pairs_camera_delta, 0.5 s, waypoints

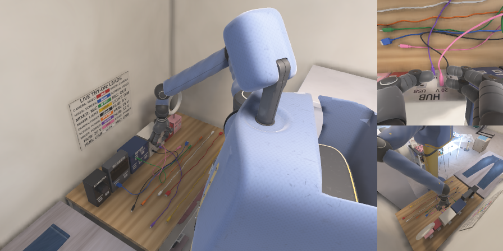R -171 100 1681, -10 75 66, -63 47 -63, 25, tips 0 -25 159, 15 23 160, -15 23 160. Base. Camera 1234, 4 -79 -61

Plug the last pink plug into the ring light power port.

position x=+60 y=+16 z=-8 rotation rx=-2.3 ry=+22.6 rz=+17.0 grip=-2 thumb thumb_x=+0 thumb_y=+0 thumb_z=+0 index index_x=+0 index_y=-1 index_z=+0 middle middle_x=+0 middle_y=-1 middle_z=+0 | base forward=+0 left=+0 turn_left=+0.0
